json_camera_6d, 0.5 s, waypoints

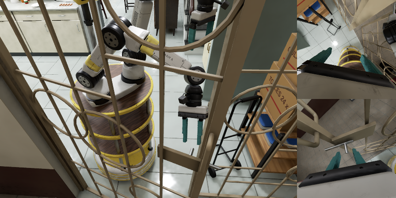R 178 168 758, -1 99 10, -87 -6 49, 46. L 235 -258 853, 4 75 66, -76 45 -47, 110. Camera 1674, -4 -75 -66
{"right": {"position": [0.178, 0.168, 0.758], "rotation": [-0.493, 0.084, -0.866, -0.870, -0.062, 0.489], "gripper": 0.046}, "left": {"position": [0.235, -0.258, 0.853], "rotation": [0.648, 0.485, -0.587, -0.761, 0.452, -0.465], "gripper": 0.110}}

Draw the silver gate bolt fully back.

{"right": {"position": [0.176, 0.196, 0.760], "rotation": [-0.493, 0.084, -0.866, -0.870, -0.062, 0.489], "gripper": 0.046}, "left": {"position": [0.235, -0.259, 0.853], "rotation": [0.647, 0.486, -0.588, -0.762, 0.452, -0.464], "gripper": 0.110}}
